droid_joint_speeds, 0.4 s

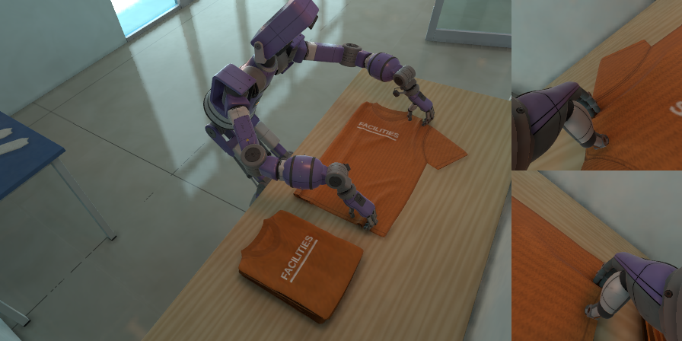R joints 103 45 -67 68 -121 58 -156, 698 -304 16, 0 0 -100, 100 1 0, 45, tips 15 15 124, 21 75 125, 4 75 125, -12 74 121. L joints 101 45 -63 69 57 -59 23, 694 308 16, 0 0 -100, -100 0 0, 46, tips 14 -14 125, 21 -76 125, 4 -75 125, -13 -75 121. Torso joints 316. Base. Camera 899 -1063 1134, -44 50 -74, 82 57 -10

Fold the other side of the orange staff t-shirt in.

[-0.01, 0.03, 0.00, 0.06, -0.01, 0.01, 0.04, 0.66, -0.001, 0.012, 0.000, 0.000, -0.011, 0.000, 0.000, -0.011, 0.000, 0.000, -0.011, 0.000, -0.01, 0.03, 0.00, 0.05, -0.01, -0.01, 0.02, 0.66, 0.002, -0.012, 0.000, 0.000, 0.013, 0.000, 0.000, 0.015, 0.000, 0.000, 0.012, 0.000, 0.000, 0.000, 0.000, 0.000]
